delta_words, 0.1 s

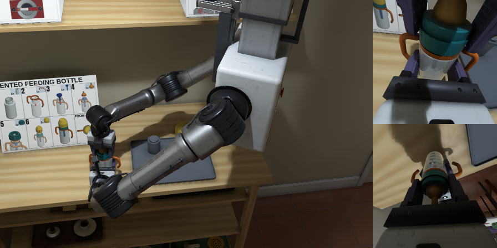R -269 1123 1103, 0 100 0, 99 0 -16, 57. L -269 1193 1101, -5 14 99, 100 0 5, 59. Base. Camera 1253, 3 66 75, 100 -5 0

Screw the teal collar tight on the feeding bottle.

R right 0 cw 1 open 14 L away 1 ccw 1 open 14
